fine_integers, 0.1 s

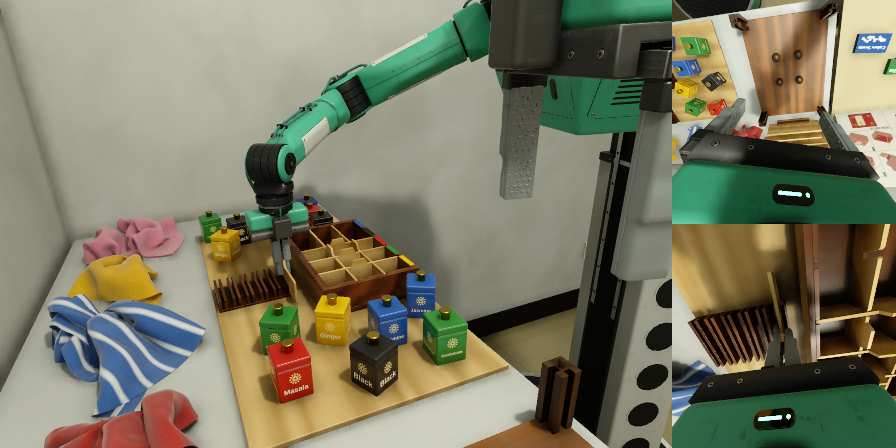R 597 -26 810, -1 0 -100, -96 -30 1, 3. L 384 528 1100, 0 0 -100, 0 100 0, 110. Base. Camera 527 753 1187, -5 -93 -35, -100 7 -6
59667,-2582,80965,25254,-18620,-56,330,38448,52776,109995,-18,-31400,27,11000,0,0,0

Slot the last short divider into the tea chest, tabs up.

59675,-2545,81367,25263,-18623,-51,31,38451,52780,109998,-18,-31408,11,11000,6,0,0
